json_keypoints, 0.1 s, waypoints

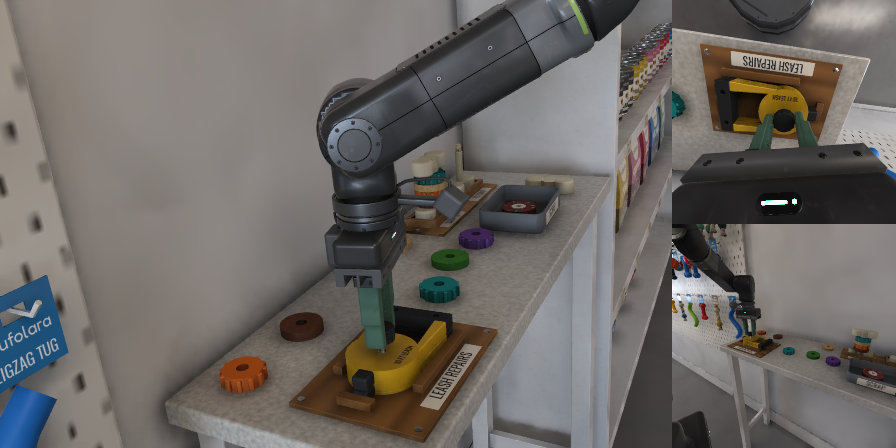R 428 308 65, 0 0 -100, -55 83 0, 30. Base. Camera -70 715 416, 76 -56 -34, -62 -78 -11
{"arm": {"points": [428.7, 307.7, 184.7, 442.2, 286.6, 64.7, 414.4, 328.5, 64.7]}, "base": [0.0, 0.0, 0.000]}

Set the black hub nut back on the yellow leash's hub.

{"arm": {"points": [428.6, 307.6, 176.7, 433.8, 299.1, 56.7, 422.9, 315.9, 56.7]}, "base": [-0.1, 0.1, 0.000]}
